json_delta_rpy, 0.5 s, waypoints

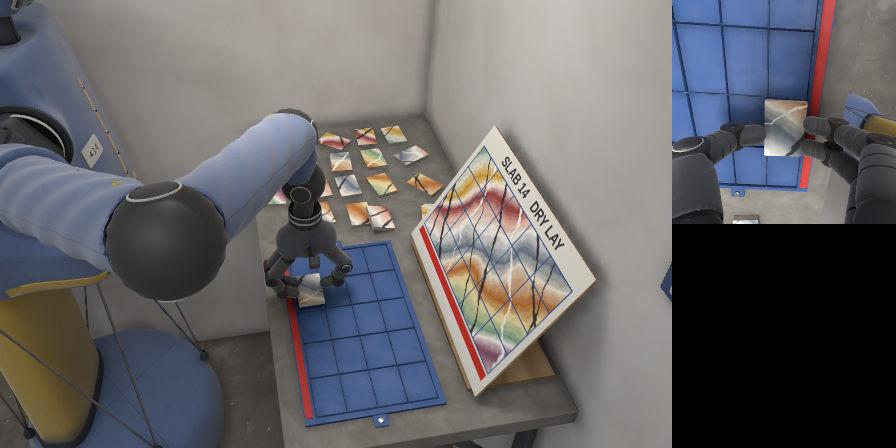R 559 -265 869, 0 0 -100, -100 -7 0, 41, tips 0 -32 159, 15 31 161, -15 31 161. Base. Camera 539 -1137 1810, 6 74 -66, 100 -10 -1

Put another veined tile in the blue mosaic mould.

{"arm": {"position": {"x": -1.5, "y": 1.1, "z": -12.2}, "grip": 0.17, "thumb": {"thumb_x": 0.0, "thumb_y": 7.9, "thumb_z": -3.2}, "index": {"index_x": 0.0, "index_y": -5.5, "index_z": -2.0}, "middle": {"middle_x": 0.0, "middle_y": -5.5, "middle_z": -2.0}}, "base": {"forward": 0.0, "left": 0.1, "turn_left": 0.0}}
